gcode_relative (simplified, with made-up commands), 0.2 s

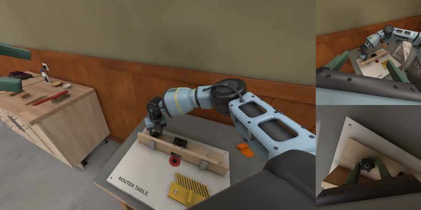R 543 -179 57, 0 0 -100, -7 -100 0, 47. L 400 140 526, 25 -88 -40, -96 -17 -21, 110. Base. Camera 104 -30 593, 77 -28 -57, -34 -94 0

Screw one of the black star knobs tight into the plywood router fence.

T1 G91 G1 X0.1 Y-0.1 Z0.0 A0.4 B0.3 C25.6 S46.5
